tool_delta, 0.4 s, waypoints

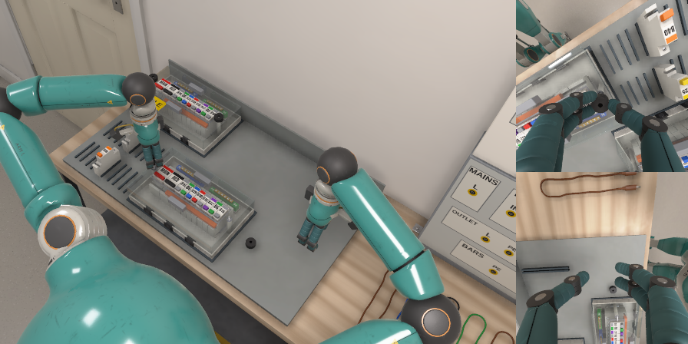R 180 938 538, 0 100 -1, -60 -1 -80, 36, tips 0 -27 145, 12 27 147, -12 26 146. L -214 1008 784, 0 100 -1, -36 1 93, 15, tips 0 16 145, 12 -15 146, -12 -17 146. Base. Camera 1126, 4 80 60, 100 -6 0

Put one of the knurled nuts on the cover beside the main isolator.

R500500500500500500501t500500500i500500500m500500501 L500500509501500500486t500485494i500511496m500513496 B500500500
